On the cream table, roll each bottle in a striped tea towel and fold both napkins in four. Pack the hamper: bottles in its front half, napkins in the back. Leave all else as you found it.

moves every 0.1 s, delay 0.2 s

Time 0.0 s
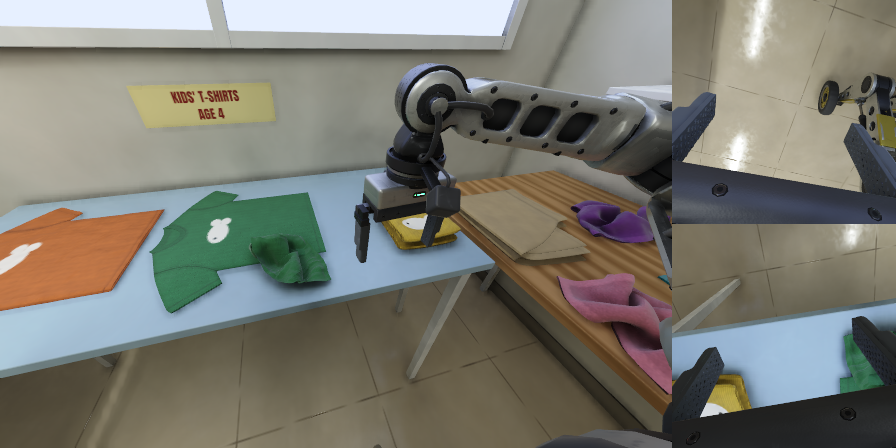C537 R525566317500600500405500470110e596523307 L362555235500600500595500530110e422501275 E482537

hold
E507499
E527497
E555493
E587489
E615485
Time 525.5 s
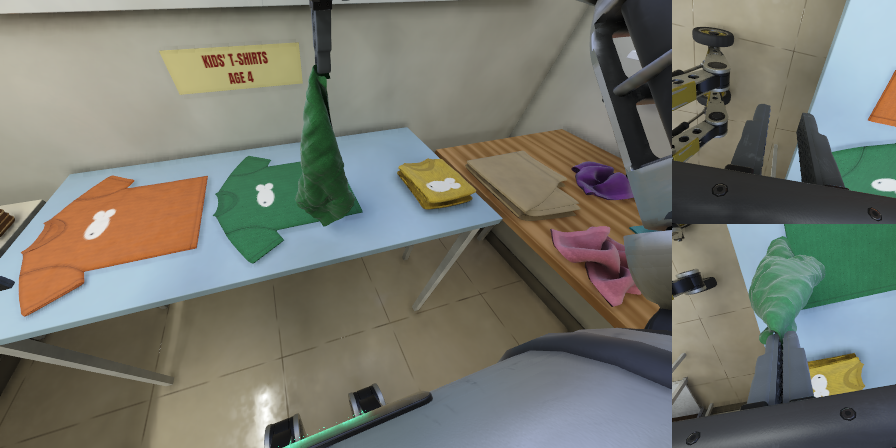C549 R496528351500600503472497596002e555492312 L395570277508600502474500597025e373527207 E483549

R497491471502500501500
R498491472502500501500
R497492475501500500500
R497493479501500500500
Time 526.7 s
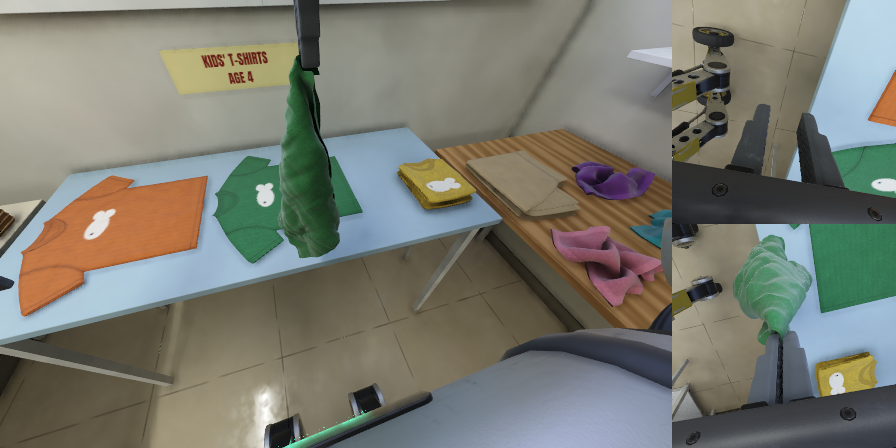C549 R493521329498600508472491596002e561485307 L395570277508600502474500596025e373526207 E483549

hold
hold
hold
hold
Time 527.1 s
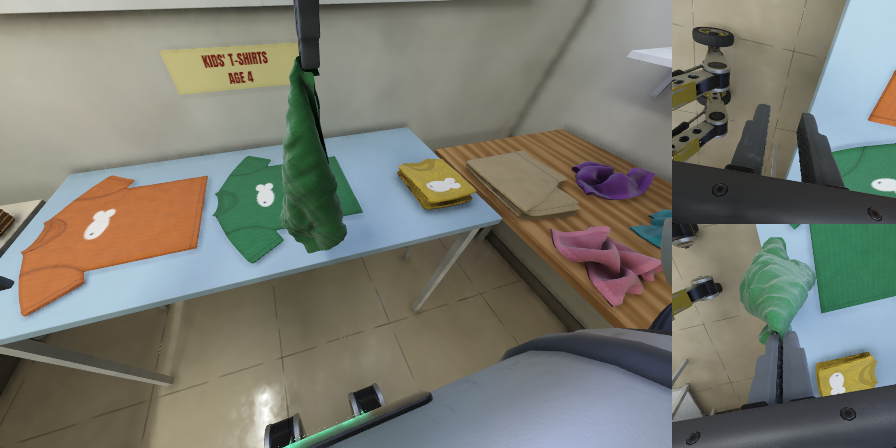C549 R493521329498600508472491596002e561485307 L395570277508600502474500596025e373526207 E483549

hold
hold
hold
hold
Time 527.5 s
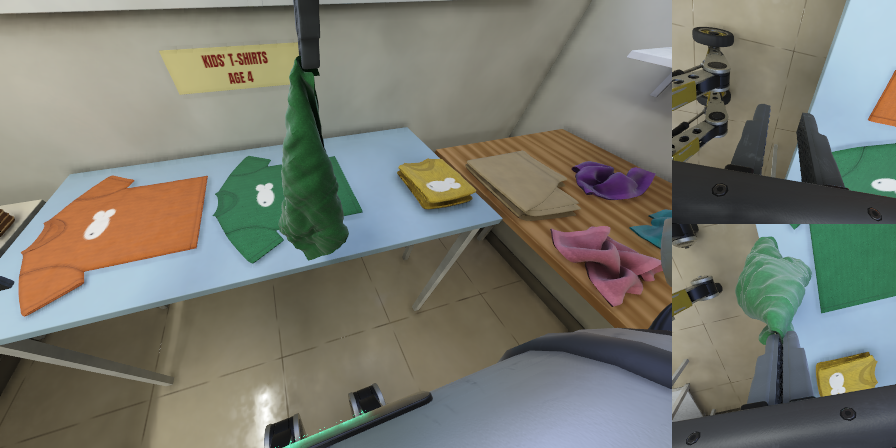C549 R493521329498600508472491596002e561485307 L395570277508600502474500596025e373526207 E483549

hold
hold
B500500503
B500500508
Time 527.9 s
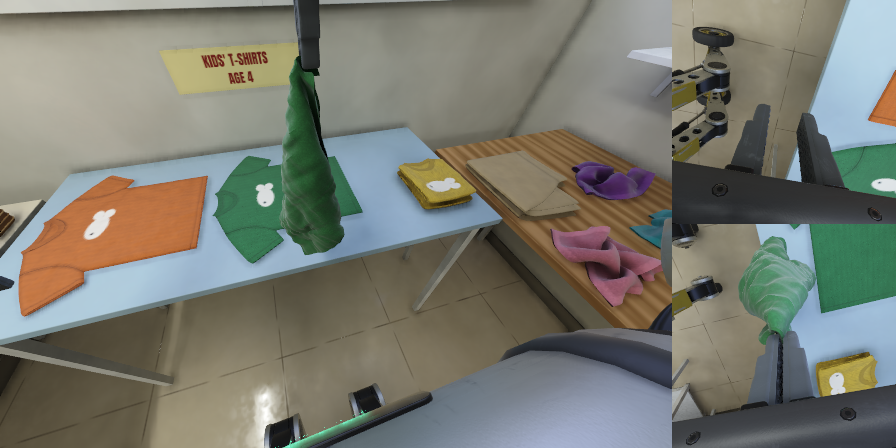C549 R493521329498600508472491596002e561485307 L395570277508600502474500596025e373526207 E483549

B500500515
B500500521
R499500500 B500500526
B500500531
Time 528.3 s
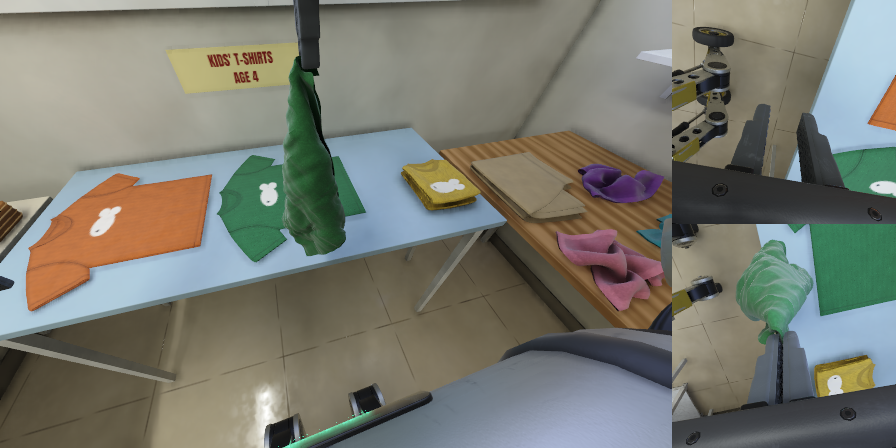C549 R493521329498600508472491596002e560485307 L395570277508600502474500596025e373526206 E483549

B500500537
L499500499 B500500543
B500500548
B500500552
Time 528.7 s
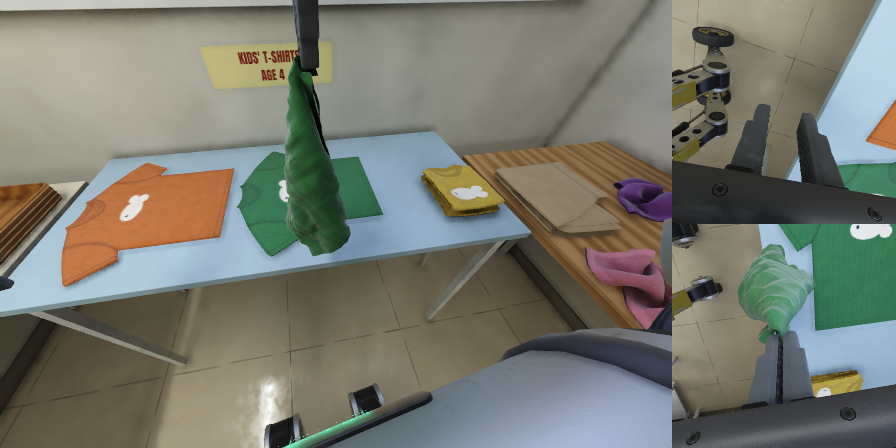C549 R493521329498600508472491596002e559485308 L395570277508600502474500596025e373527205 E483549

R499500500 B500500557
B500500561
B500500565
B500500569
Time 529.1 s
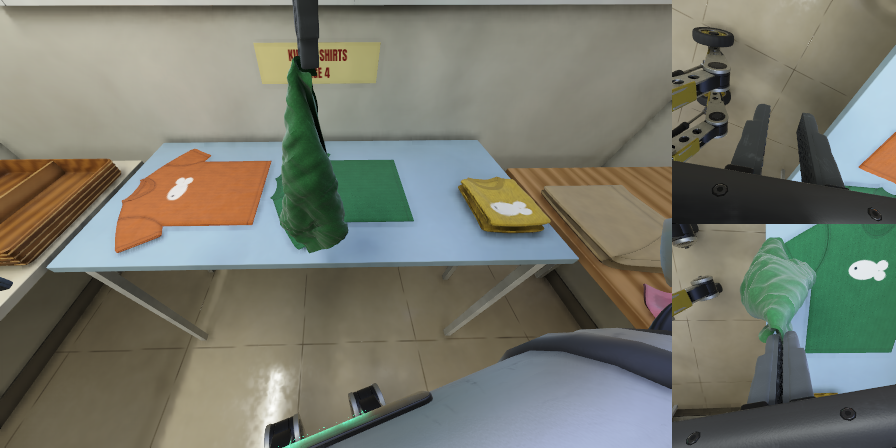C549 R493521330498600508472492596002e558485308 L395570277508600502474500596025e373527204 E483549

L500500499 B500500572
B500500575
B500500577
B500500579
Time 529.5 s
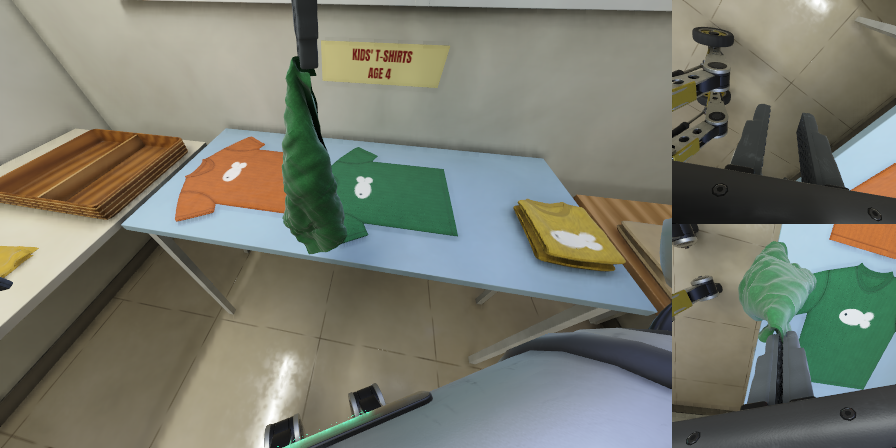C549 R492521330498600508472492596002e558485308 L395570277508600502474500596025e373527203 E483549

B500500581
B500500583
B500500584
B500500584
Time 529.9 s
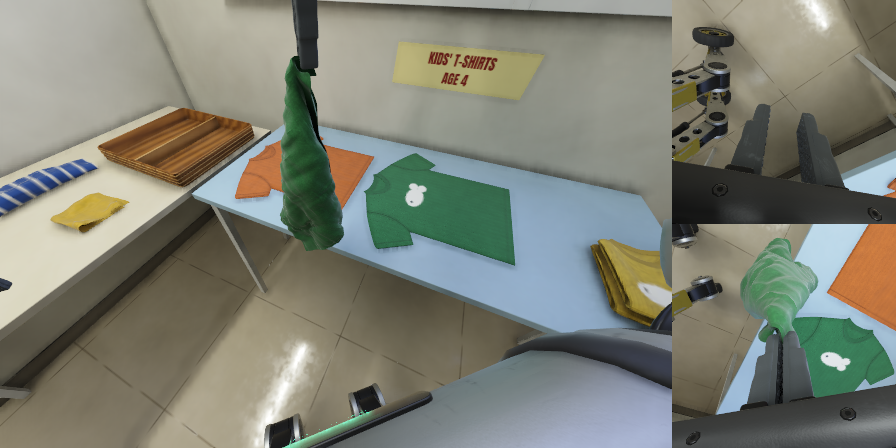C549 R493521330498600508472492596002e558485308 L395570277508600502474500596025e373527202 E483549

B500500584
B500500583
B500500583
B500500582
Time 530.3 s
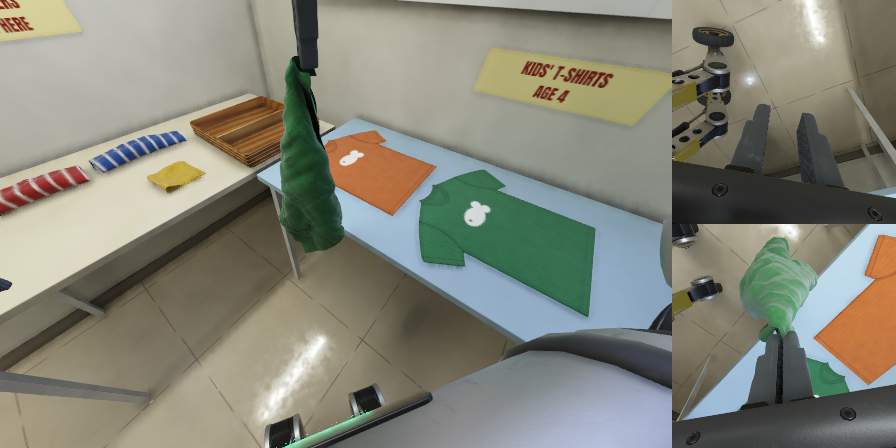C549 R493521330498600508472492596002e558485308 L395570277508600502474500596025e373527202 E483549

B500500580
B500500577
B500500575
B500500572
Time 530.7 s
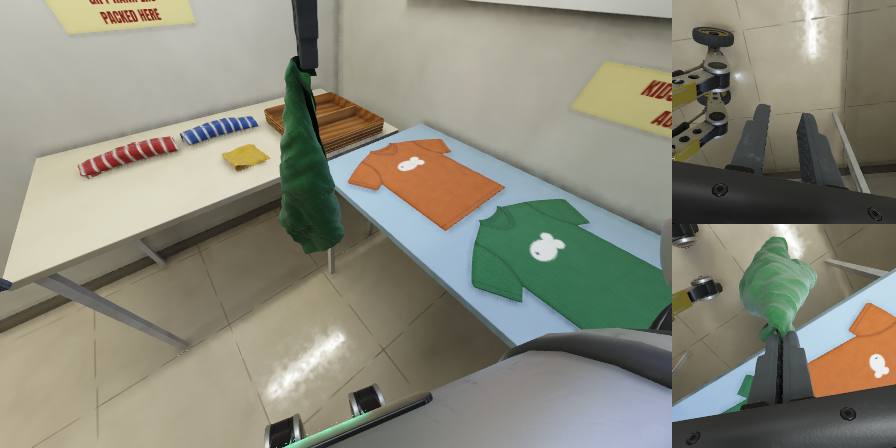C549 R493521330498600508472492596002e558485308 L395570277508600502474500596025e373527203 E483549

B500500569
B500500566
B500500562
B500500558
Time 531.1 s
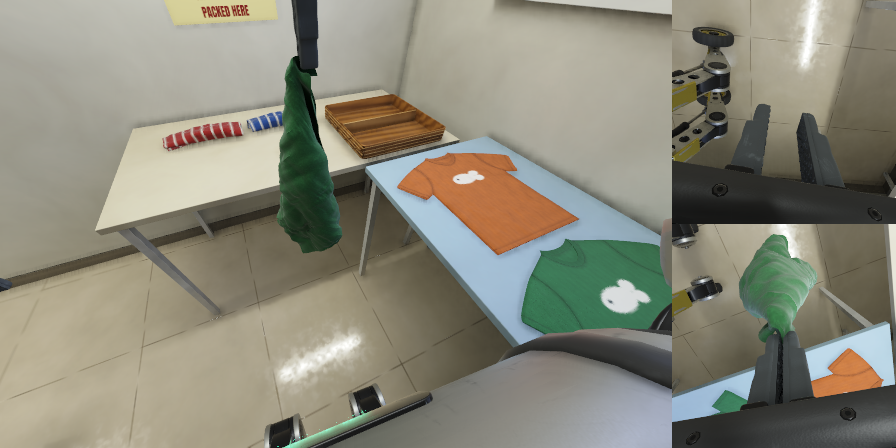C549 R493521330498600508472492596002e559485308 L395570277508600502474500596025e373527203 E483549

B500500553
B500500548
L501500501 B500500543
B500500538
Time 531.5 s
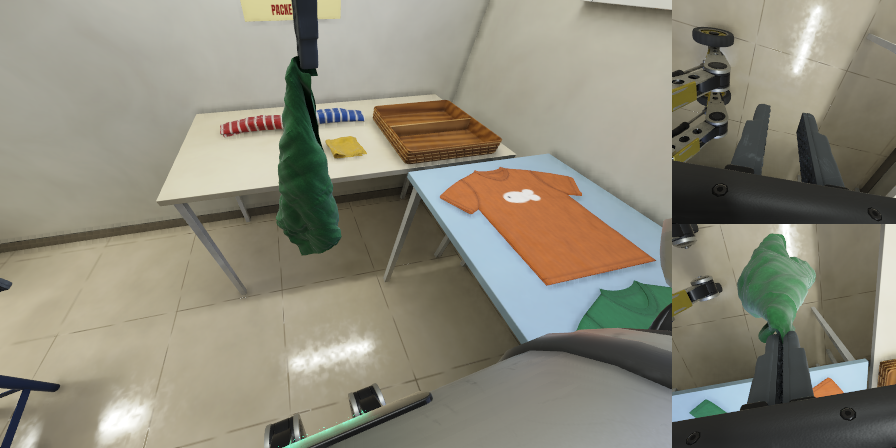C549 R493521330498600508472491596002e559485308 L395570277508600502474500596025e373527204 E483549

R501500500 B500500533
B500500527
B500500521
B500500515
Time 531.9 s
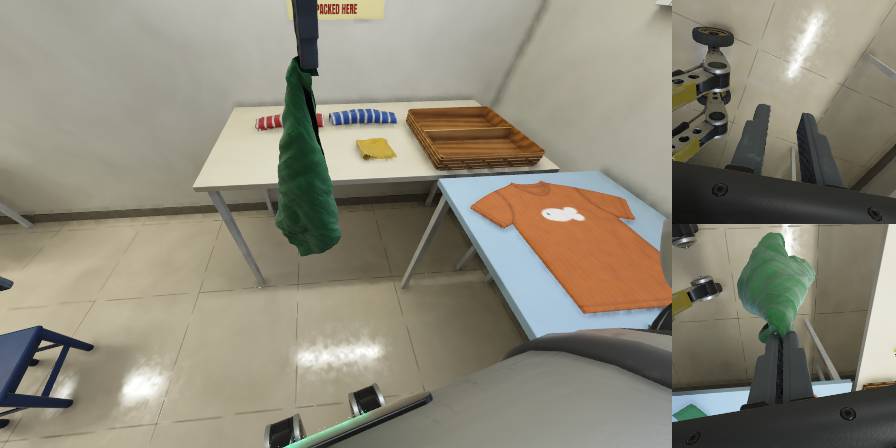C549 R493521330498600508472491596002e560485307 L395570277508600502474500596025e373527206 E483549

R501500500 L500500501 B500500509
hold
B504500500
B511500497
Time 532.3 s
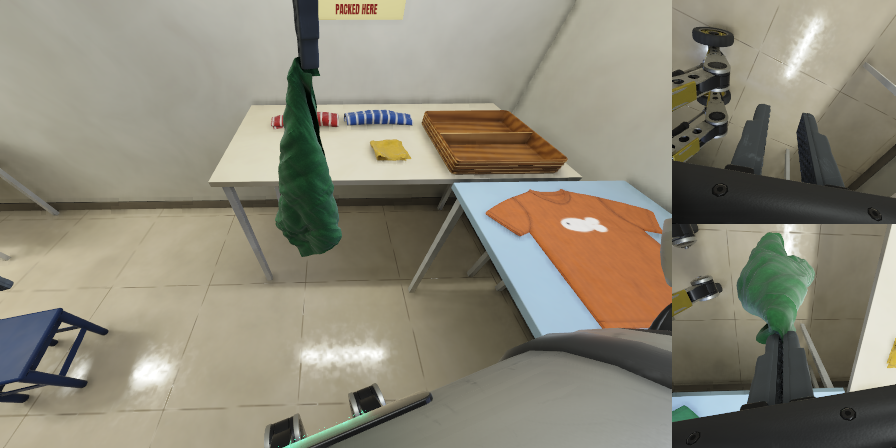C549 R493521329498600508472491596002e561485307 L395570277508600502474500596025e373527207 E483549

B519500495
B527500493
B534500491
B541499489
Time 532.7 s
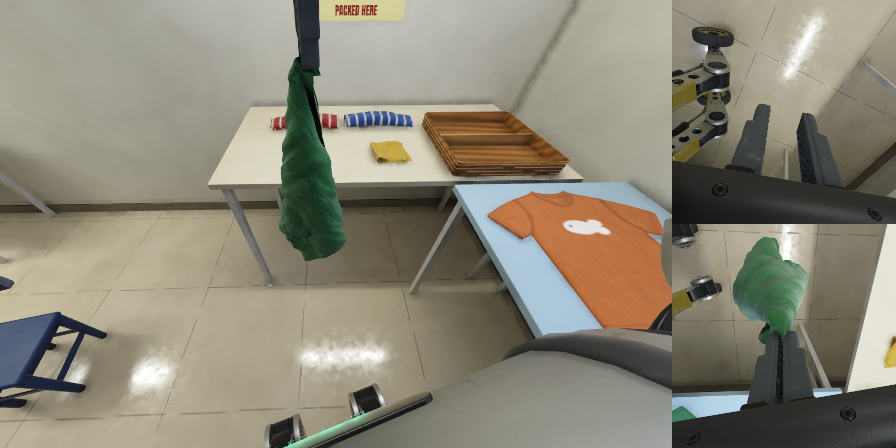C549 R493521329498600509472491596002e561485308 L395570277508600502474500596025e372527209 E483549

B547499488
B552499486
B557500485
B561499484
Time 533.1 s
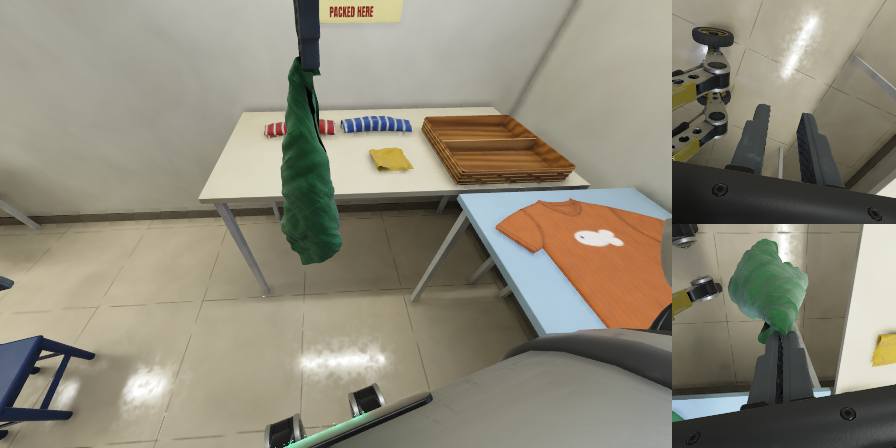C549 R493521329498600508472491596002e561485309 L395570277508600502474500596025e372527211 E483549

B565499483
B567499482
B569499481
B570499481
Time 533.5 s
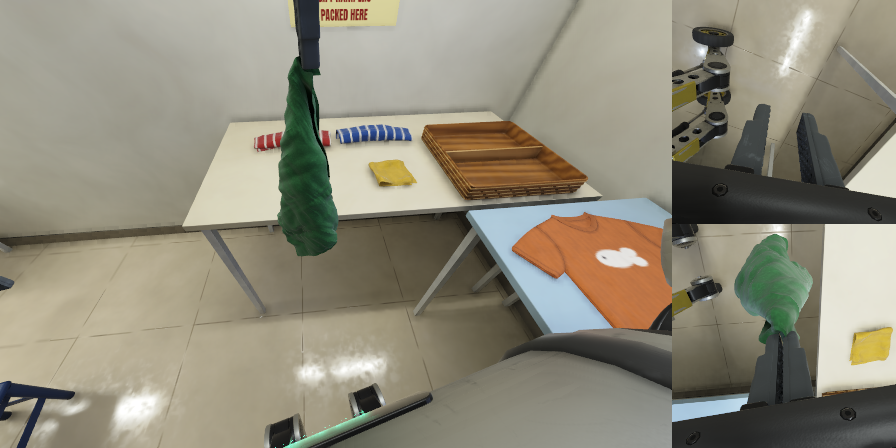C549 R493521329498600508472491596002e561485310 L395570277508600502474500596025e372527212 E483549

B570499481
B568499482
B567498482
B564499483
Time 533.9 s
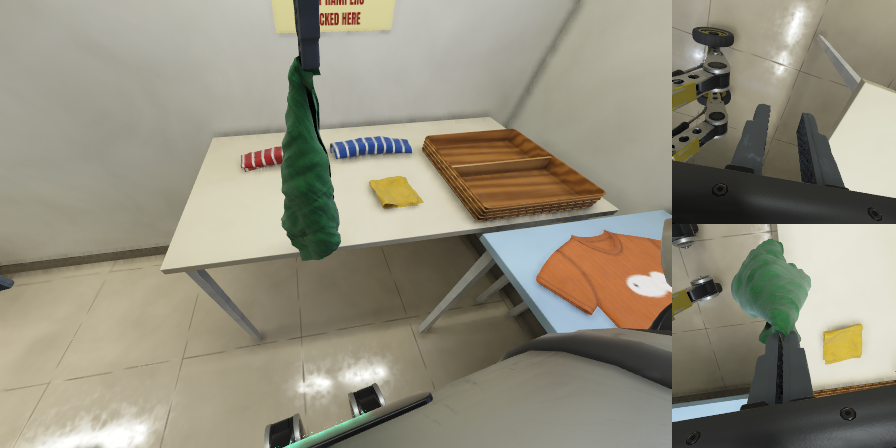C549 R493521329498600508472491596002e561485310 L395570277508600502474500596025e372526212 E483549

B561499484
B557499485
R500499499 B552499486
B546500488
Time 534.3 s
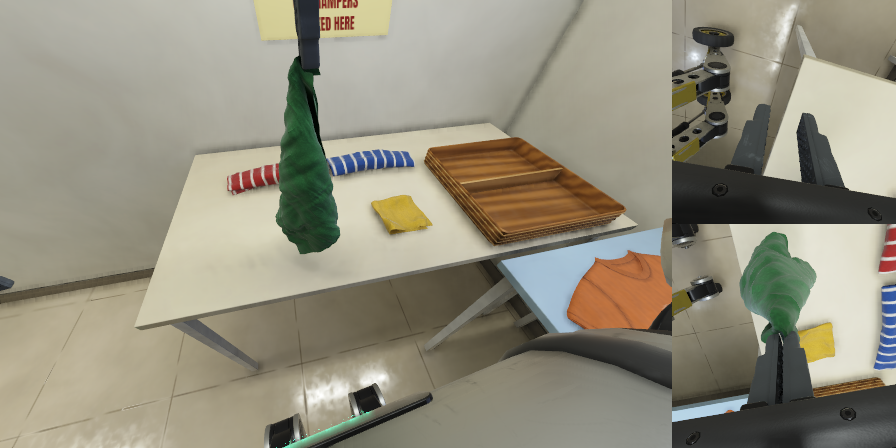C549 R493521329498600508472492596002e561485309 L395570277508600502474500596025e372526211 E483549

B539500489
B533500491
B526500493
B518500495
